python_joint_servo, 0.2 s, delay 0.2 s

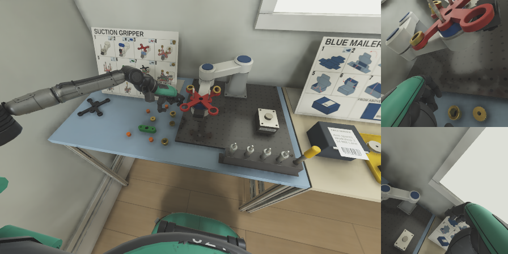R joints 117 45 -53 94 78 -114 42, 478 -213 498, 0 -1 -100, 100 0 0, 96, tips 15 -12 123, 21 106 124, 4 106 125, -13 107 122, -28 104 102. L joints 75 57 -81 93 90 -45 -20, 555 193 33, 0 0 -100, -64 77 0, 32, tips 15 -14 108, 16 -80 109, 6 -44 74, -10 -40 66, -22 -39 60. Torso joints 231. Base. Head 11 45. Camera 139 16 481, 59 14 -80, 19 -98 -3
right.servo_j([2.041, 0.781, -0.928, 1.641, 1.353, -1.993, 0.737])
right.gripper.move(0.096)
right.move_thumb(0.015, -0.012, 0.123)
right.move_index(0.021, 0.106, 0.124)
right.move_middle(0.004, 0.106, 0.125)
right.move_ring(-0.013, 0.107, 0.122)
right.move_little(-0.028, 0.104, 0.102)
left.servo_j([1.314, 0.994, -1.414, 1.619, 1.563, -0.781, -0.358])
left.gripper.move(0.032)
left.move_thumb(0.015, -0.014, 0.108)
left.move_index(0.016, -0.080, 0.109)
left.move_middle(0.006, -0.044, 0.074)
left.move_ring(-0.010, -0.040, 0.066)
left.move_little(-0.022, -0.039, 0.060)
torso.move(0.231)
base.move(0.000, 0.000, 0.000)
head.move(0.194, 0.784)

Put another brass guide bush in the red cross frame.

left.servo_j([1.282, 0.982, -1.420, 1.600, 1.549, -0.746, -0.370])
left.gripper.move(0.033)
left.move_thumb(0.015, -0.015, 0.108)
left.move_index(0.015, -0.079, 0.108)
left.move_little(-0.021, -0.039, 0.059)
